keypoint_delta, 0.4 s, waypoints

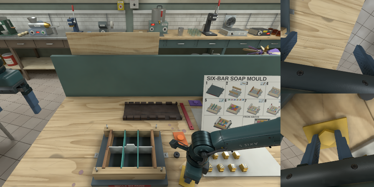R 189 575 244, 0 100 -1, 42 1 91, 29. L -371 279 304, 0 100 1, -100 0 0, 110. Base. Head 0 36. Camera 594, 0 59 81, 100 0 0

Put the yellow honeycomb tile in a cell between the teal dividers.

R500492500512500525488500475 B500500500
